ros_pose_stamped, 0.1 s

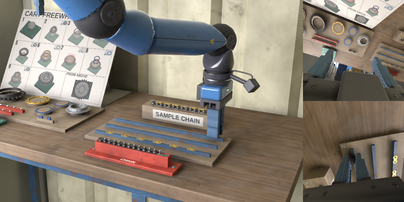R 514 -541 33, 0 0 -100, -98 17 0, 16. L 616 -67 294, 0 0 -100, 0 -100 0, 94. Base. Camera -433 -676 420, 91 29 -31, 30 -95 0
right_pose: {position: {x: 0.5142, y: -0.5410, z: 0.0328}, orientation: {x: -0.642, y: 0.766, z: -0.001, w: 0.000}}
right_gripper: {position: 0.0156}
left_pose: {position: {x: 0.6162, y: -0.0673, z: 0.2936}, orientation: {x: -1.000, y: 0.000, z: 0.000, w: 0.000}}
left_gripper: {position: 0.0940}
base: {forward: 0.0000, left: 0.0000, turn_left: 0.000}

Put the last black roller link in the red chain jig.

right_pose: {position: {x: 0.5135, y: -0.5408, z: 0.0324}, orientation: {x: -0.642, y: 0.766, z: -0.001, w: 0.000}}
right_gripper: {position: 0.0066}
left_pose: {position: {x: 0.6160, y: -0.0671, z: 0.2937}, orientation: {x: -1.000, y: 0.000, z: 0.000, w: 0.000}}
base: {forward: 0.0001, left: 0.0000, turn_left: 0.000}
